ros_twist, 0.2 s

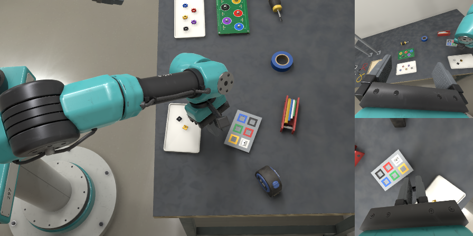R 735 -21 63, 29 -37 -88, -78 -63 0, 12. L 520 269 317, 92 3 -39, -14 -90 -42, 94. Camera 706 -413 958, -7 43 -90, 100 -1 -9

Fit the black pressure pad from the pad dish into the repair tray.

right_twist: {linear: {x: 0.235, y: 0.063, z: -0.001}, angular: {x: -0.01, y: -0.01, z: 0.98}}
right_gripper: {position: 0.001}
left_twist: {linear: {x: 0.000, y: 0.000, z: 0.000}, angular: {x: 0.00, y: 0.00, z: 0.00}}
left_gripper: {position: 0.094}
